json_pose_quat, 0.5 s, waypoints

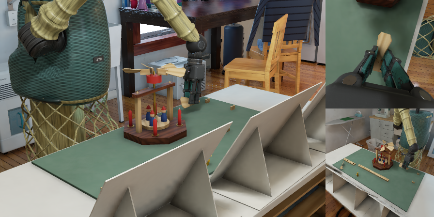R 630 123 69, 2 -17 -98, -98 20 -6, 20. Base. Camera 1743 -1377 702, -61 72 -34, 77 64 -2
{"arm": {"position": [0.630, 0.123, 0.069], "rotation": [0.047, 0.628, -0.774, 0.075], "gripper": 0.020}, "base": [0.000, 0.000, 0.000]}

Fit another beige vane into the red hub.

{"arm": {"position": [0.644, 0.102, 0.185], "rotation": [-0.128, 0.716, -0.684, 0.043], "gripper": 0.011}}
